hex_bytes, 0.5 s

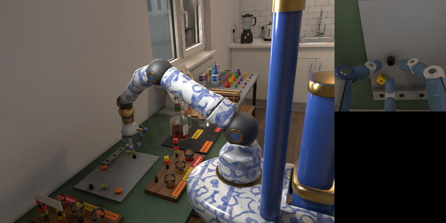R -232 637 1062, 1 100 0, -85 1 -53, 32, tips 0 -24 147, 21 12 147, -21 12 147. Base. Camera 707, -4 39 92, 100 9 0

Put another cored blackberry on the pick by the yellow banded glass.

7F5817913800800800C58800800800800800800800800800800800800
